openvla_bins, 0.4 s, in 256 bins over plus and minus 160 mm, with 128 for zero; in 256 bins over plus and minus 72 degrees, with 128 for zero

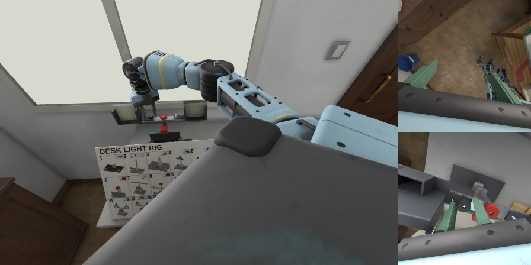R -229 -81 663, 0 73 69, 80 -41 43, 35. L -560 321 -12, 0 73 68, 66 -51 55, 110. Base. Head -49 43. Camera 1441, 0 -73 -68

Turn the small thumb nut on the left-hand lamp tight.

128 129 128 128 70 73 80 128 128 128 128 128 128 255 128 128 128 128 128
